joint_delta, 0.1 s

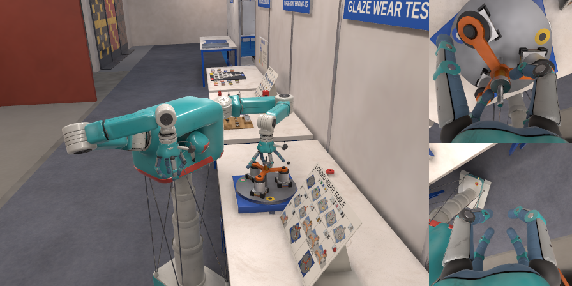R joints 98 90 -69 121 -62 99 -12, 343 -330 333, 0 0 -100, -40 -92 0, 38, tips 0 -26 123, 26 0 123, 0 26 123, -25 0 123. L joints 73 63 -65 127 -90 90 49, 359 218 161, 0 1 -100, 87 -50 0, 40, tips 0 27 111, 89 0 114, 0 -26 111, -91 0 113. Torso joints 492. Base. Camera 1217 -1003 897, -64 66 -38, 73 69 -4

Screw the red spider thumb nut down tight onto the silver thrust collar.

R500500500500500500500499t500501500i500500500m500500500r500500500 L505501504500507504501501t500500501i506500495m500500500r495500496 B500500500
